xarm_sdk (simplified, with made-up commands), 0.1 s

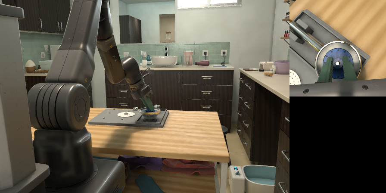R 625 -98 78, 34 -34 -88, -70 -71 0, 20. Base. Camera -459 -353 360, 95 24 -20, 24 -97 -2
arm.set_servo_cartesian([624.7, -98.3, 77.9, -179.9, -28.7, -44.8])
arm.set_gripper_position(154)
base.move(0.0, 0.0, 0.0)

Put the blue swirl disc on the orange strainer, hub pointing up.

arm.set_servo_cartesian([624.8, -97.8, 73.2, -179.9, -28.6, -44.8])
arm.set_gripper_position(116)
